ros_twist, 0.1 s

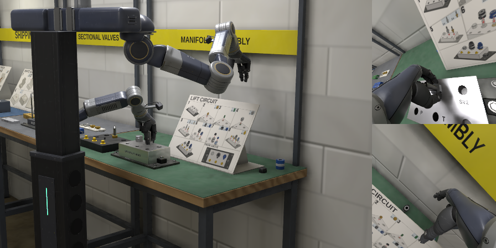R 603 -331 351, 0 0 -100, 100 -9 0, 96, tips 15 -12 123, 24 105 124, 6 106 125, -10 40 66, -21 39 60. L 417 -3 82, -1 0 -100, -98 -22 1, 24, tips 17 -28 124, 23 -67 125, 5 -67 125, -10 -40 61, -21 -40 55. Base. Camera -1381 -1355 571, 83 53 -18, 54 -84 0

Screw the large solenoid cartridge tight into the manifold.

right_twist: {linear: {x: 0.000, y: 0.000, z: 0.000}, angular: {x: 0.00, y: 0.00, z: 0.00}}
right_gripper: {position: 0.096}
right_thumb: {thumb_x: 0.000, thumb_y: 0.000, thumb_z: 0.000}
right_index: {index_x: 0.000, index_y: 0.000, index_z: 0.000}
right_middle: {middle_x: 0.000, middle_y: 0.000, middle_z: 0.000}
right_ring: {ring_x: 0.000, ring_y: 0.000, ring_z: 0.000}
right_little: {little_x: 0.000, little_y: 0.000, little_z: 0.000}
left_twist: {linear: {x: 0.000, y: 0.000, z: 0.000}, angular: {x: 0.02, y: -0.03, z: -1.80}}
left_gripper: {position: 0.009}
left_thumb: {thumb_x: 0.000, thumb_y: 0.000, thumb_z: 0.000}
left_index: {index_x: 0.000, index_y: 0.000, index_z: 0.000}
left_middle: {middle_x: 0.000, middle_y: 0.000, middle_z: 0.000}
left_ring: {ring_x: 0.000, ring_y: 0.000, ring_z: 0.000}
left_little: {little_x: -0.004, little_y: 0.000, little_z: -0.012}
cmd_vel: {linear: {x: 0.000, y: 0.000}, angular: {z: 0.00}}
